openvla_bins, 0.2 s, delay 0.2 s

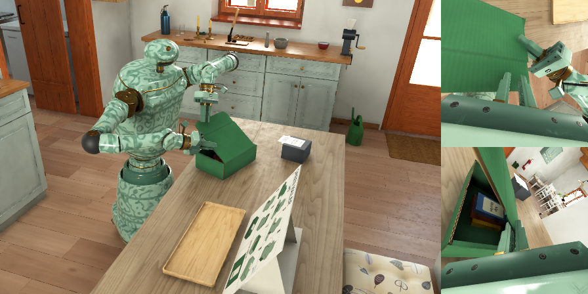R -32 -3 1623, 87 13 48, 47 -56 -68, 6. L -68 -121 1656, -6 100 7, -63 2 -78, 17. Base. Camera 893, 4 -88 -47

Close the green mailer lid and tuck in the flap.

128 128 128 128 128 128 0 126 144 137 128 128 128 0 128 128 128
